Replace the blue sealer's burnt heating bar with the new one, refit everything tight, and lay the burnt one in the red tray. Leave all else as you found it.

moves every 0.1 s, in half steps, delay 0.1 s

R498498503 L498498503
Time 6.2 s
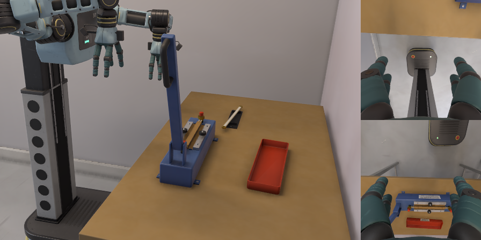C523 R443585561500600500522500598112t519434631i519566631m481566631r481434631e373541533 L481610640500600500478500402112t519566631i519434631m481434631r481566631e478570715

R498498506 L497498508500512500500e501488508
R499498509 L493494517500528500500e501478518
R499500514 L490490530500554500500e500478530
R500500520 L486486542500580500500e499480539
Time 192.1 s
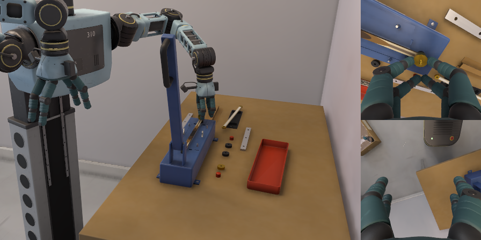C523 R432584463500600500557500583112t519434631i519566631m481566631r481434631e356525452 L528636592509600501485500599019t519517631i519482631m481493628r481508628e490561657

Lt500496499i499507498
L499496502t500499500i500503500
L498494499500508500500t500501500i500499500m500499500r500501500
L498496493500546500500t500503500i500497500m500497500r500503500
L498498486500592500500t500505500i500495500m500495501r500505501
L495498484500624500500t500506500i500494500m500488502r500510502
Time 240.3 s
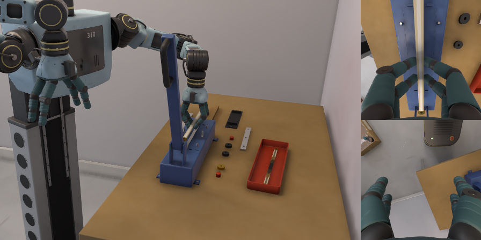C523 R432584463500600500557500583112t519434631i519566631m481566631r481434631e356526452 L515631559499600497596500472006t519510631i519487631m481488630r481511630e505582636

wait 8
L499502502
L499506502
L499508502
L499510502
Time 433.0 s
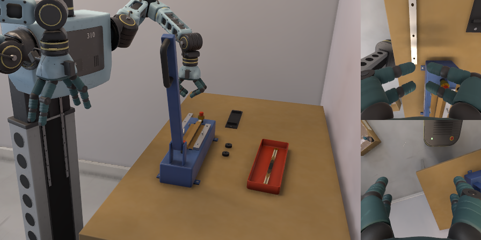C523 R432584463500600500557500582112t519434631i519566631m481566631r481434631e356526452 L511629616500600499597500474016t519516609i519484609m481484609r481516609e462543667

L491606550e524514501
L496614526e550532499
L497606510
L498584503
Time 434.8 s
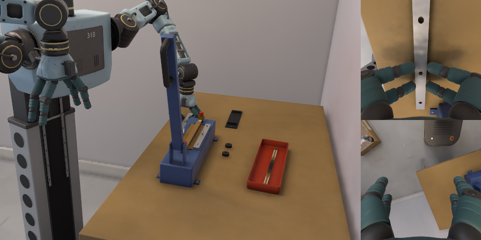C523 R432584463500600500557500582112t519434631i519566631m481566631r481434631e356526452 L509660627500600500596500473016t519516609i519484609m481484609r481516609e472550665

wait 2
Lt500497500i500503500m500503500r500497500
Lt500495500i500505500m500505500r500495500
hold
Lt500501500i500500501m500505500
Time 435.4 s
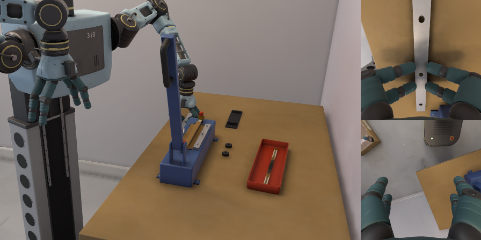C523 R432584463500600500557500582112t519434631i519566631m481566631r481434631e356526452 L509661627500600500596500473011t519513609i519486609m481486609r481514609e473550665

Lt500499499i500501499m500501499r500499499
Lt500498499i500503498m500503498r500497498
Lt500496498i500506496m500505496r500494496
Lm500507496r500493496
Lt500496497
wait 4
L499496502
L499488502
L500476500
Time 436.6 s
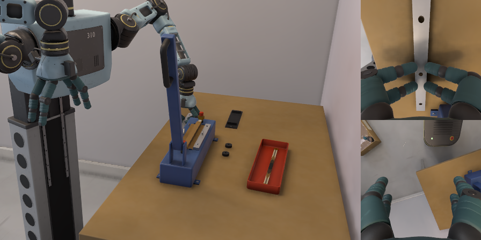C523 R432584463500600500557500582112t519434631i519566631m481566631r481434631e356526452 L509661627500600500596500473009t519513609i519487609m481487609r481513609e473550665

L498466499
L498456499
L497450500
L497442500
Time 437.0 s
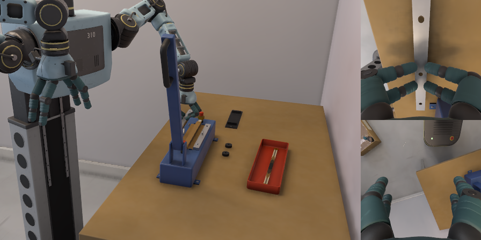C523 R432584463500600500557500582112t519434631i519566631m481566631r481434631e356526452 L509657627500600500596500473009t519513609i519487609m481487610r481513609e470547666

L497434498e455480507
L498420486
L500406470
L505408446
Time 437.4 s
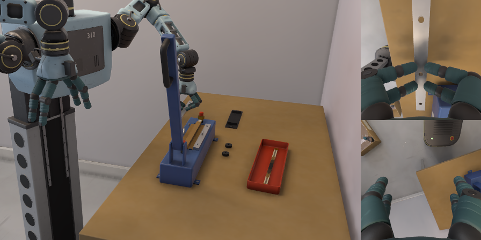C523 R432584463500600500557500582112t519434631i519566631m481566631r481434631e356526452 L509644627500600500596500473009t519512609i519487609m481487610r481513609e462543667

L514420423
L517446399500500500500
L516470380
L505488368
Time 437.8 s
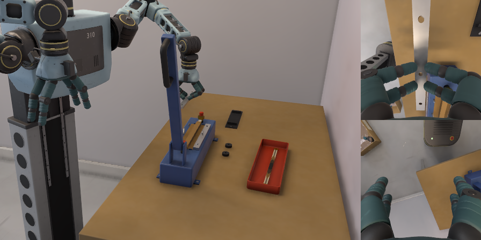C523 R432584463500600500557500582112t519434631i519566631m481566631r481434631e356526452 L511630615500600501596500473009t519512609i519487609m481487610r481513609e464544667

L494496362
L480498364
L468498368498498499500
L467500372
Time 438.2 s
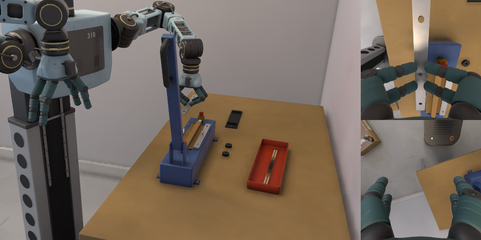C523 R432584463500600500557500582112t519434631i519566631m481566631r481434631e356526452 L511629591500600501596500473009t519512609i519487609m481487610r481513609e485556660

L475504375
L484518389e577570408
L491530407
L493536438
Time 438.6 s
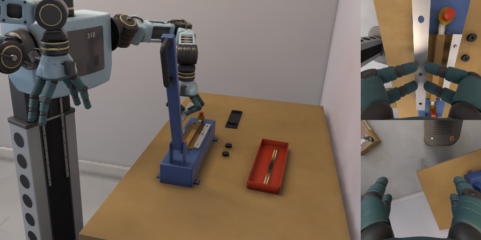C523 R432584463500600500557500582112t519434631i519566631m481566631r481434631e356526452 L507630569500600501597500474009t519512609i519487609m481487610r481512609e501571645

L495532466
L495522489
L498510499
hold
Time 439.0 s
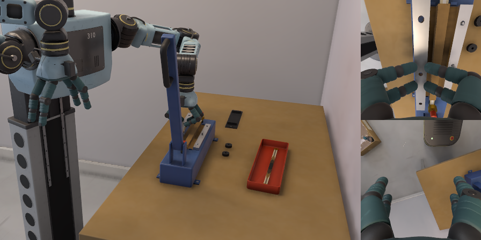C523 R432584463500600500557500582112t519434631i519566631m481566631r481434631e356526452 L506636561500600501597500474009t519512609i519487609m481487610r481512609e506576637

hold
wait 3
L499500502
L500504500
L500508500i500507495m500507494r500494496
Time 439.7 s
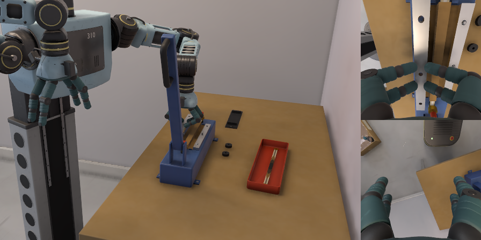C523 R432584463500600500557500582112t519434631i519566631m481566631r481434631e356526452 L506636561500600500597500474009t519512609i519487609m481487610r481512609e506576637

L499510502
L499512502
L497512500
L497512500
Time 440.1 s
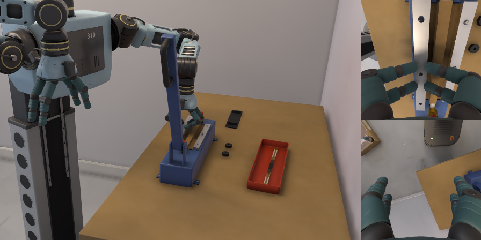C523 R432584463500600500557500582112t519434631i519566631m481566631r481434631e356526452 L507638561500600500597500474009t519513609i519487609m481487609r481513609e506577637

L497510500
L499510502
L499510502
L499512502
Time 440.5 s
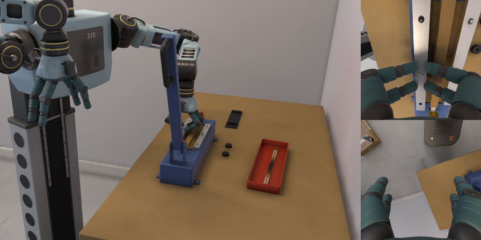C523 R432584463500600500557500582112t519434631i519566631m481566631r481434631e356526452 L506640561500600500597500474009t519513609i519487609m481487609r481513609e506578637

L497512500
L497512500
L499510502
L499510502
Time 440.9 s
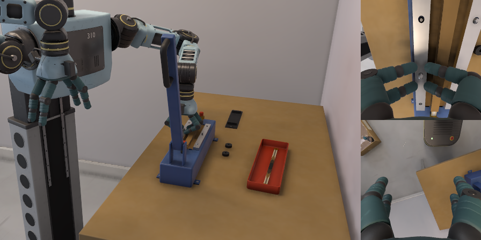C523 R432584463500600500557500582112t519434631i519566631m481566631r481434631e356526452 L506643561500600500597500474009t519513609i519487609m481487609r481513609e506578637

hold
L499498502
hold
hold
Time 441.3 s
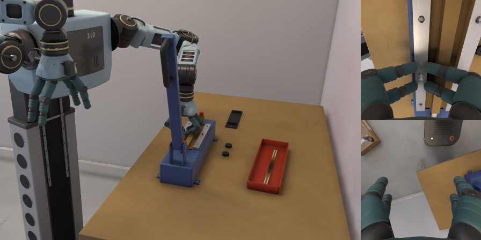C523 R432584463500600500557500582112t519434631i519566631m481566631r481434631e356526452 L506643561500600500597500474009t519513609i519487609m481487609r481513609e506579637

hold
hold
hold
Li500506497m500506496
Lt500498499i500503498m500503498r500497498
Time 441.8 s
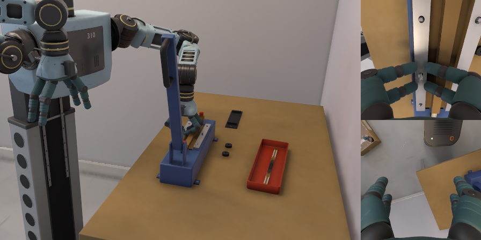C523 R432584463500600500557500582112t519434631i519566631m481566631r481434631e356526452 L506643561500600500597500474009t519513609i519487609m481487609r481513609e506579637

Lt500501500i500499500m500499500r500501500
Lt500503500i500497500m500497500r500503500
hold
Lt500503500i500497500m500497500r500503500
hold
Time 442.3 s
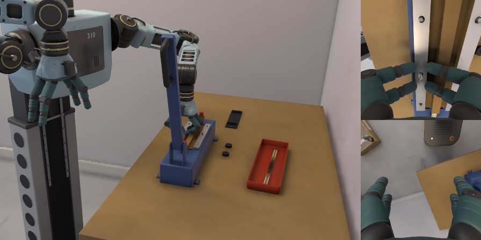C523 R432584463500600500557500582112t519434631i519566631m481566631r481434631e356526452 L506643561500600500597500474013t519515609i519485609m481485609r481514609e506579637

Lt500501500
hold
L499484502r500501500
L499460502
L499436502
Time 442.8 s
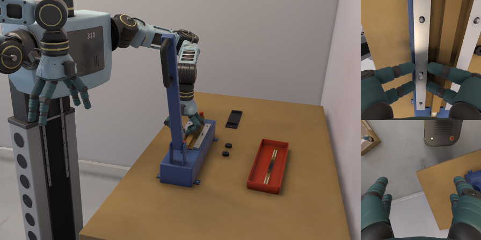C523 R432584463500600500557500582112t519434631i519566631m481566631r481434631e356526452 L506642561500600500597500474016t519516609i519484609m481484609r481516609e506578637

L497426500
L497440500
L497466500
hold
